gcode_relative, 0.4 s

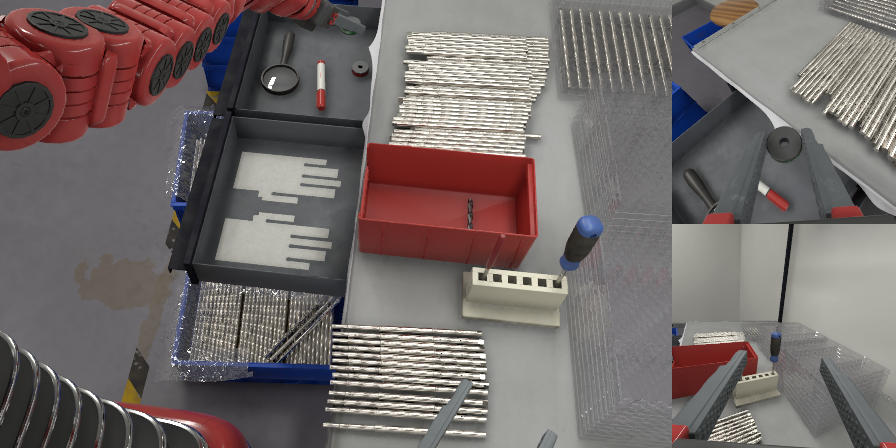R 631 50 992, 46 88 -7, 89 -46 3, 80. L 395 814 809, 50 51 -70, 71 -70 0, 37. Camera 492 -147 1642, -7 52 -85, 99 12 0

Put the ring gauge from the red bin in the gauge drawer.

T1 G91 G1 X-0.2 Y-0.2 Z-42.1
T2 G91 G1 X-0.2 Y0.3 Z-41.6 A0.0 B0.0 C0.0 S27.4
